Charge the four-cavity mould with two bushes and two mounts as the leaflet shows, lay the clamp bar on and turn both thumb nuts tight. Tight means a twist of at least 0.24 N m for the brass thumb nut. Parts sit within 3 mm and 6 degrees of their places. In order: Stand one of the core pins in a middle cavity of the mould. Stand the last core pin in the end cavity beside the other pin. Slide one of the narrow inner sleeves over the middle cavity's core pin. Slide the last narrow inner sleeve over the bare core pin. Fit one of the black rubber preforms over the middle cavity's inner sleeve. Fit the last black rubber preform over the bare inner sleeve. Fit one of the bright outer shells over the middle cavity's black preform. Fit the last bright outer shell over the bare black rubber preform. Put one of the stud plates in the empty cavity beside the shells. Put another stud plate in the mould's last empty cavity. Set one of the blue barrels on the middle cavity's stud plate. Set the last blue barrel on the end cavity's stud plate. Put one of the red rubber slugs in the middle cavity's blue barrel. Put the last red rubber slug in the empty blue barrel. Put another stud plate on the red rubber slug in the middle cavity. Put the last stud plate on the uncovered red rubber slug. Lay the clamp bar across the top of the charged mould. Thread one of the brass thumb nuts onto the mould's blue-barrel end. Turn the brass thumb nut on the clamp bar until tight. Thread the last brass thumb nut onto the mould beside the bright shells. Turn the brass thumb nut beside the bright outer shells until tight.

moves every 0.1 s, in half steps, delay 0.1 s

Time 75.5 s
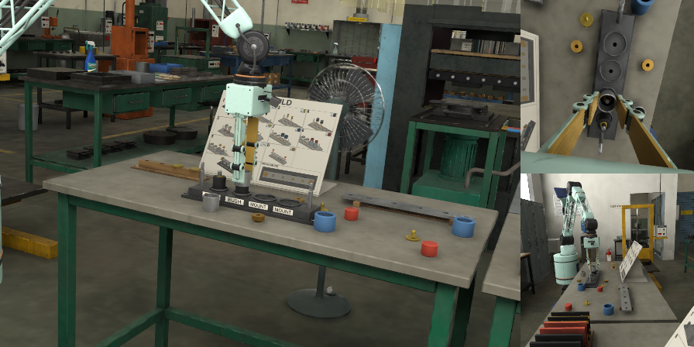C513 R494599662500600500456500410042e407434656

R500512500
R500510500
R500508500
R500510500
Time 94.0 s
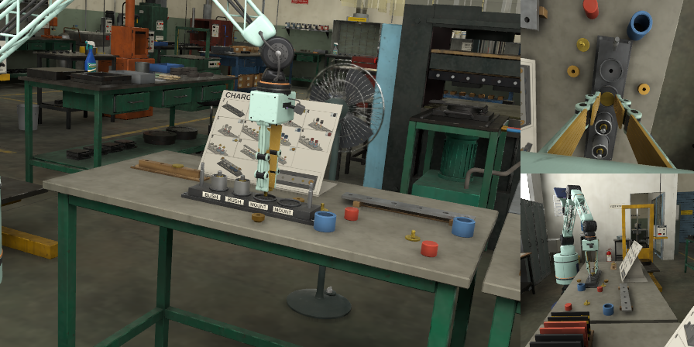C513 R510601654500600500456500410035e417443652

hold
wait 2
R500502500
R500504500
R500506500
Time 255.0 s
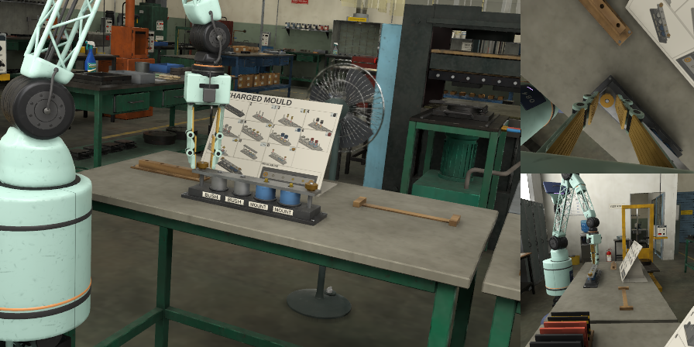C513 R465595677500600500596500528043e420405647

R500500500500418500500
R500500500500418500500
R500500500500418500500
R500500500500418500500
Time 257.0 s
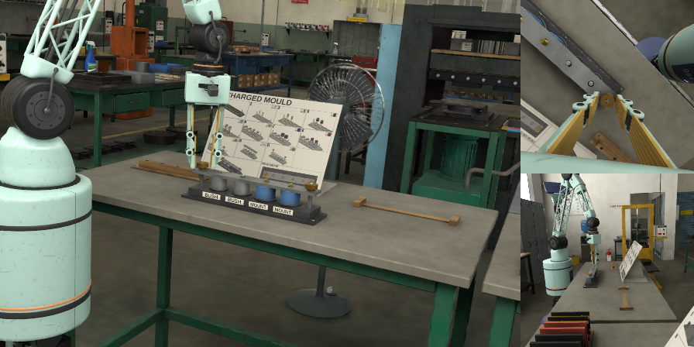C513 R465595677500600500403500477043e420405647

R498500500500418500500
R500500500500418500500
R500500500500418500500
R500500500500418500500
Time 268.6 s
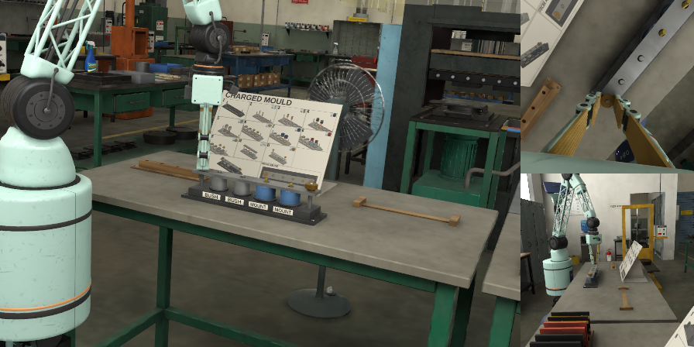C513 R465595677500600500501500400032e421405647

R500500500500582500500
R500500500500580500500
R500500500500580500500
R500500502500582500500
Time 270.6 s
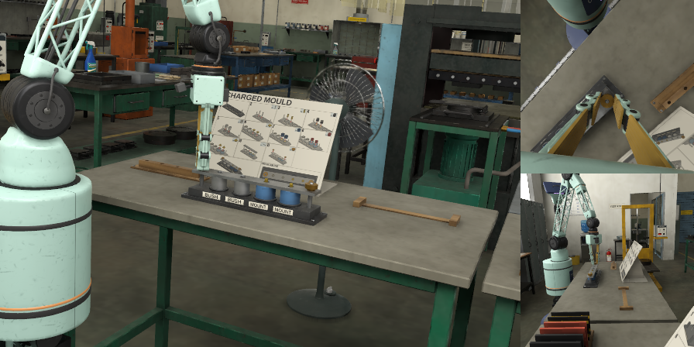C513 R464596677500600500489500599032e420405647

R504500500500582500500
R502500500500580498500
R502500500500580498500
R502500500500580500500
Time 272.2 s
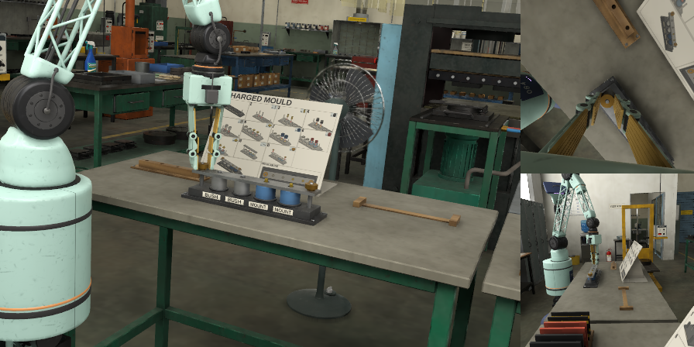C513 R464596677500600501595500530032e421405647

R502500498498540500500
R502500500498538500500
R502500500500528498500
R502498500500518498500
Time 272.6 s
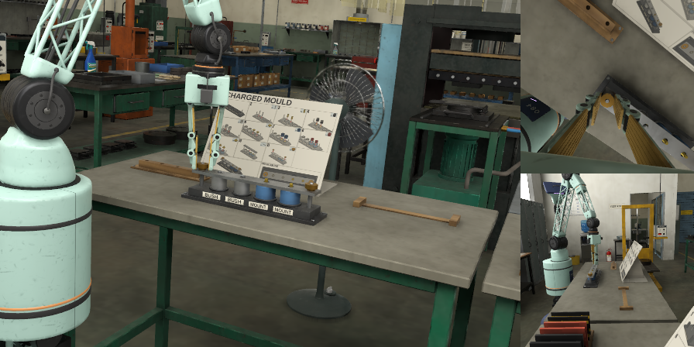C513 R465596676499600500600501502032e421406647

R502498500500514498500
R502498502500514500500
R502498502500514500500
R502500502500514500500
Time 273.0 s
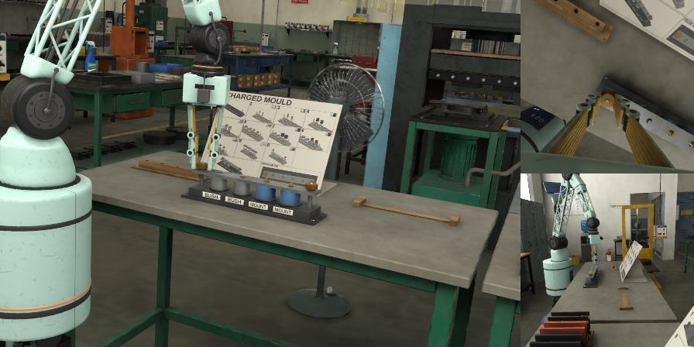C513 R464596676500600500600500490032e421406647

R502500500500514500500
R502500500502514500500
R502500500502514500500
R500500500500498500500
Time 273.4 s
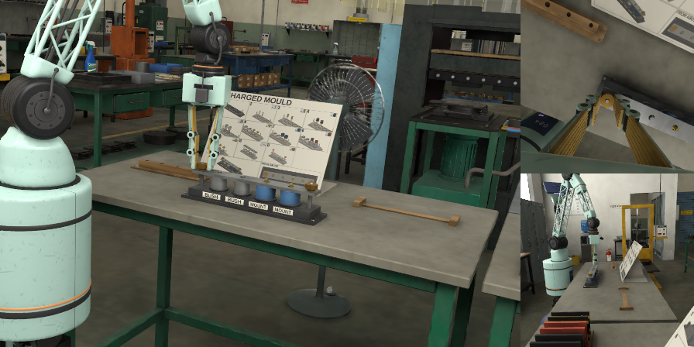C513 R464596676500600500598500481032e421406647

hold
hold
hold
hold
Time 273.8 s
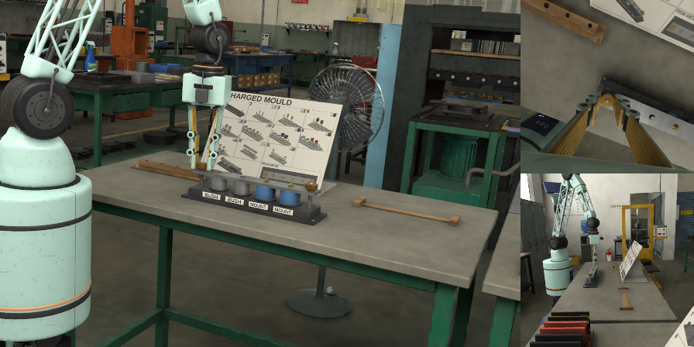C513 R464596676500600500598500481031e421406647

R500500500500512500500
R500500500500526500500
R500500500500534500500
R500500500500536500500
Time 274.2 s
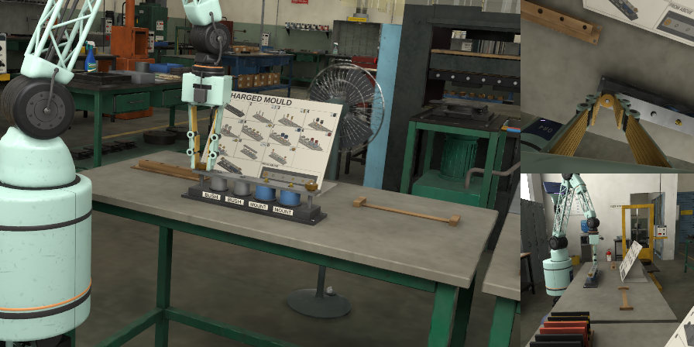C513 R464596676500600500596500471032e421406647

R500500500500538500500
R500500500500538500500
R500500500500538500500
R500500500500538500500
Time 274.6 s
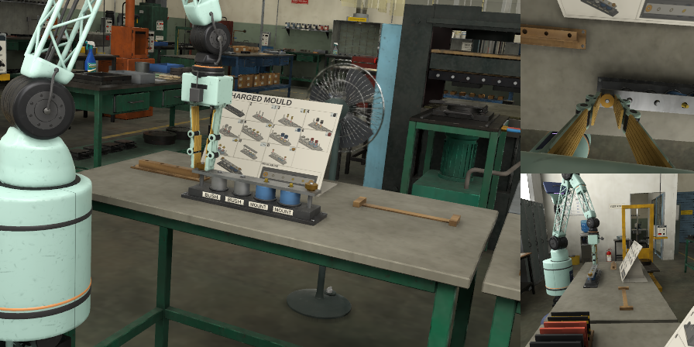C513 R464596676500600500586500448032e421406647

R500500500500538500500
R500500500500536500500
R500500500500522500500
hold
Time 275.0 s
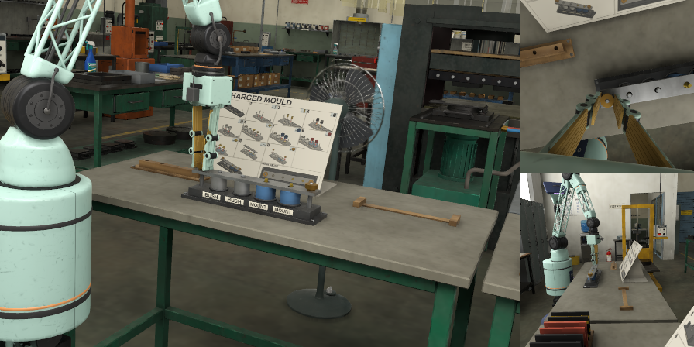C513 R464596676500600500570500428032e421406647

hold
R500500500500502500514
hold
hold
hold
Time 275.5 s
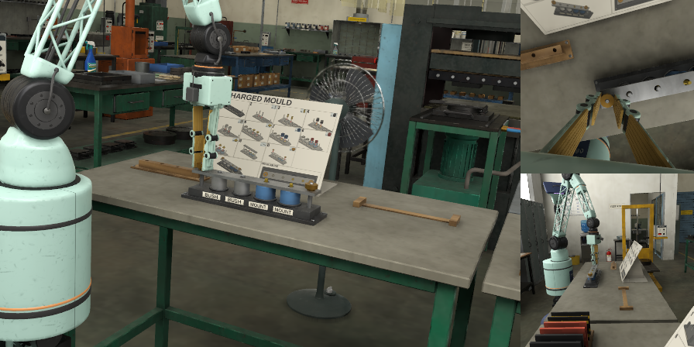C513 R464596677500600500569500428033e421406647

hold
hold
R500496500
R500480500
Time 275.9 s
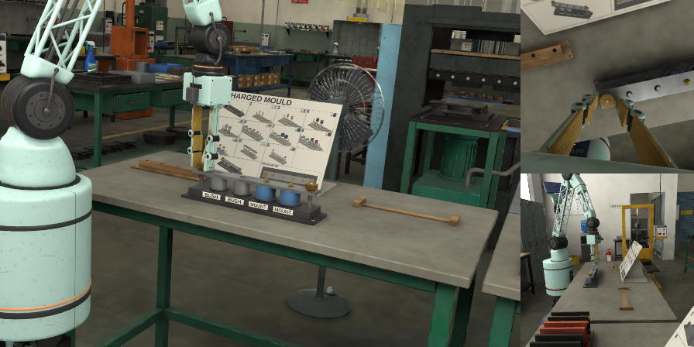C513 R464596676500600500569500427046e421406647

R502462498500498500500
R515454491500496500500
R534458483500490500500
R561470470500470500500
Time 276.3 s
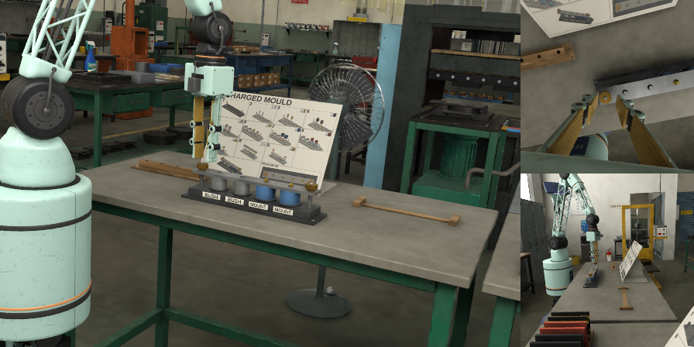C513 R466588675500600500570500429046e415403643

R581484460498450500503
R593496455498442500500
R597502454498442500500
R599504452498444498500
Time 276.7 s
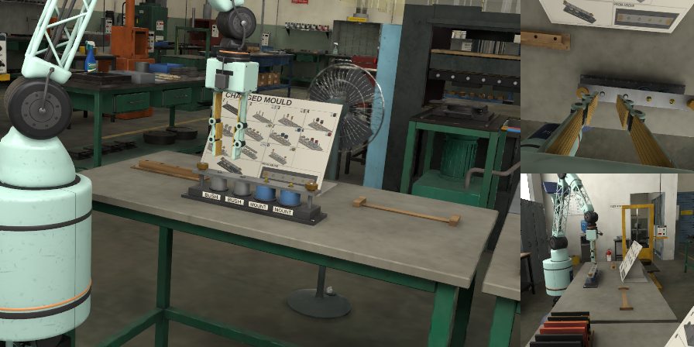C513 R483585667499600501591502458049e420404638

R600506450498444496500
R600504450496444496500
R600504450496446496503
R599504452496446496500
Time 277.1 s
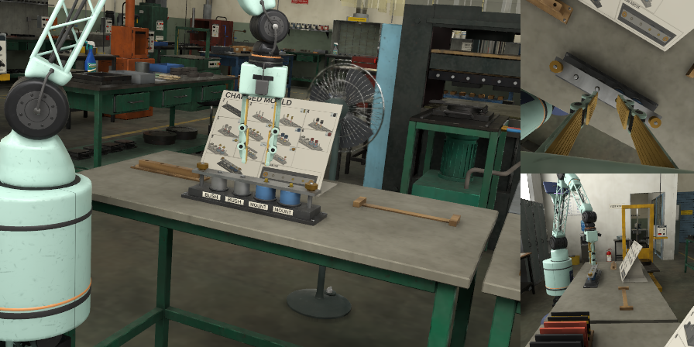C513 R504585657498600501600502498052e434408634

R600504450498444496500
R601506452498444496500
R597508452498444496500
R585512458496448496500
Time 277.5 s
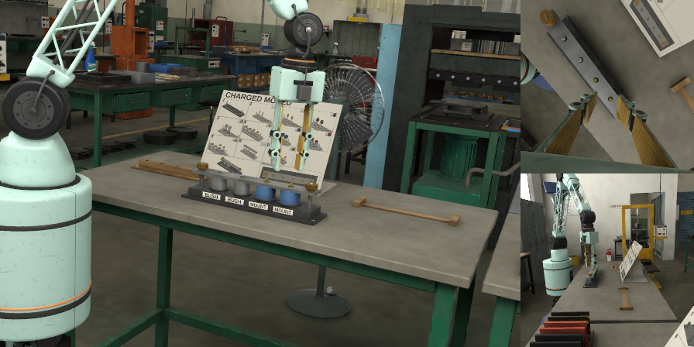C513 R525586647498600501593502538052e447414630

R570516465499458494500
R546530479499476494500
R526542487
R510540497
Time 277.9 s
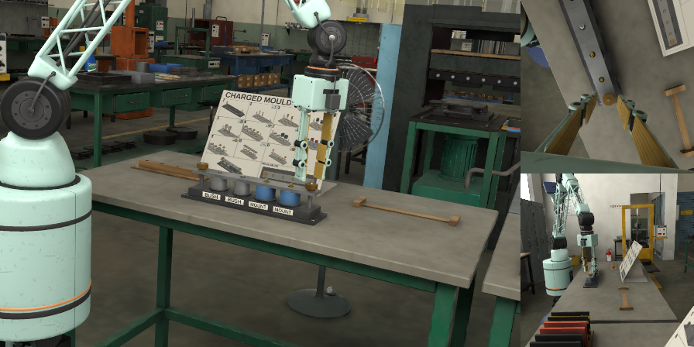C513 R538590640498600501580501560052e458420627

R502528498
R500514500
hold
hold
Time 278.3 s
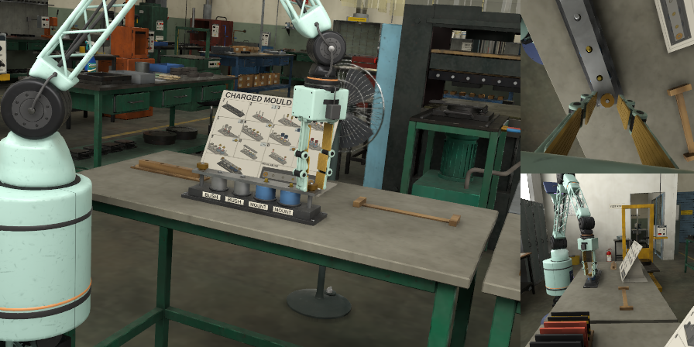C513 R539596640499600500580500560052e462422628

R500500500
R500500500500500500471
hold
R500500500
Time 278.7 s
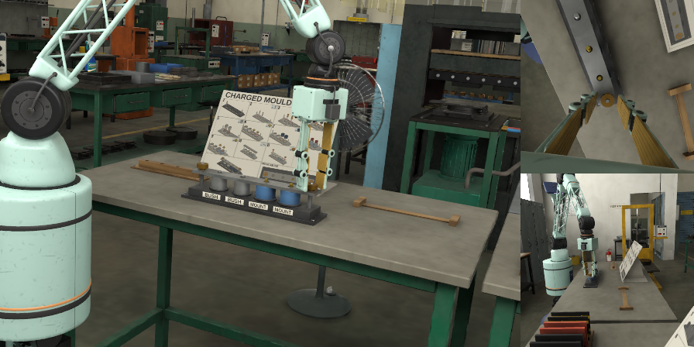C513 R539595640500600500580500560051e461422628

hold
hold
hold
R498500500500502500500
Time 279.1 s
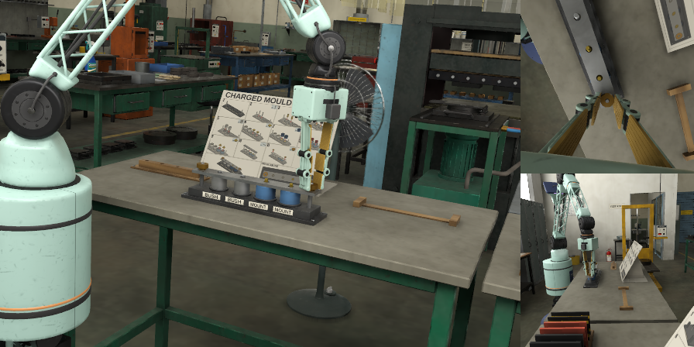C513 R539595640500600500580500560032e461422628

R498500500500516500500
R498500500500532500500
R500500500500500500500
hold
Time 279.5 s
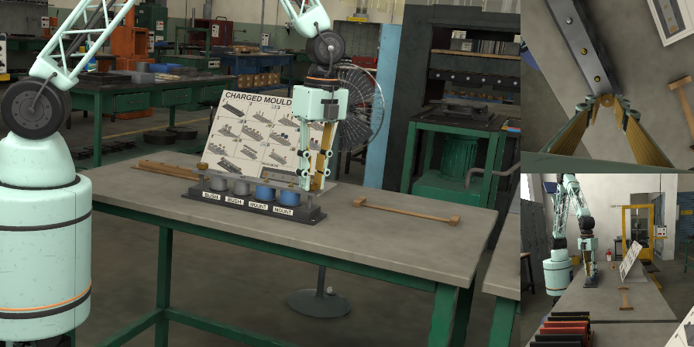C513 R539595640500600500586500550033e461422628

hold
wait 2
R500500500500502500500
R500500500500514500500
R500500500500528500500
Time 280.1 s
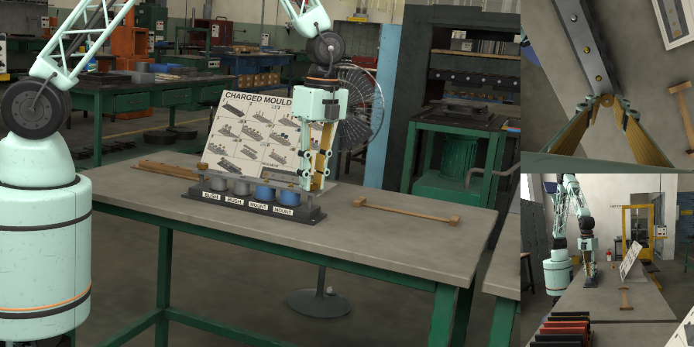C513 R539595640500600500582500557032e461422628

R500498500500538500500
R500498500500540500500
R500498500500538500500
R500498500500538500500
